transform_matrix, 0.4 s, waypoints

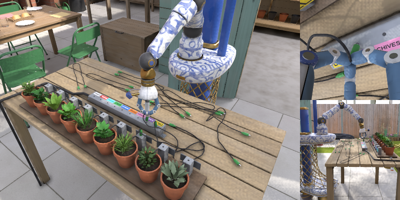R 603 89 81, 17 12 -98, -81 -54 -21, 0, tips 0 -5 132, 8 5 132, -8 5 132. Base. Camera 1224 579 736, -64 -49 -58, -60 80 -1
matrix: 0.557 -0.813 0.172 0.603 -0.831 -0.545 0.115 0.089 0.000 -0.207 -0.978 0.081; gripper: 0.000; thumb: 0.000 -0.005 0.132; index: 0.008 0.005 0.132; middle: -0.008 0.005 0.132
base: 0.000 0.000 0.000

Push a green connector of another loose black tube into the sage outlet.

matrix: 0.557 -0.812 0.172 0.601 -0.831 -0.545 0.115 0.091 0.000 -0.207 -0.978 0.076; thumb: 0.000 -0.001 0.129; index: -0.001 0.000 0.127; middle: -0.002 0.001 0.127
